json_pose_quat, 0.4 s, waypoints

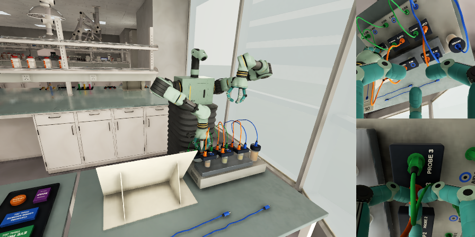R 439 -137 128, 6 2 -100, -86 51 -4, 8, tips 0 -12 131, 10 6 131, -10 6 132. L 439 71 418, 0 -8 -100, -2 100 -9, 30, tips 0 23 133, 20 -11 133, -20 -12 132. Base. Camera 1240 -648 658, -87 37 -33, 38 92 4
{"right": {"position": [0.439, -0.137, 0.128], "rotation": [0.032, -0.495, 0.868, -0.004], "gripper": 0.008, "thumb": [0.000, -0.012, 0.131], "index": [0.010, 0.006, 0.131], "middle": [-0.010, 0.006, 0.132]}, "left": {"position": [0.439, 0.071, 0.418], "rotation": [0.002, -0.009, 0.999, -0.043], "gripper": 0.030, "thumb": [0.000, 0.023, 0.133], "index": [0.020, -0.011, 0.133], "middle": [-0.020, -0.012, 0.132]}, "base": [0.000, 0.000, 0.000]}

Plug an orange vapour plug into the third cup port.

{"right": {"position": [0.439, -0.139, 0.130], "gripper": 0.025, "thumb": [0.000, -0.021, 0.132], "index": [0.018, 0.010, 0.132], "middle": [-0.018, 0.011, 0.132]}, "left": {"position": [0.440, 0.071, 0.417], "index": [0.019, -0.011, 0.132], "middle": [-0.019, -0.011, 0.132]}}
